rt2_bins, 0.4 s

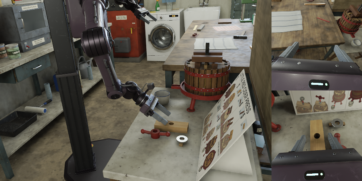R 319 -418 58, 69 -38 -61, -48 -87 0, 68. L 483 371 378, 63 -53 -57, -64 -77 0, 110. Base. Camera 26 -1342 624, 16 90 -40, 98 -21 -7

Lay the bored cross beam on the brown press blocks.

0 137 123 111 128 128 128 96 128 128 128 128 128 128 0 128 128 128
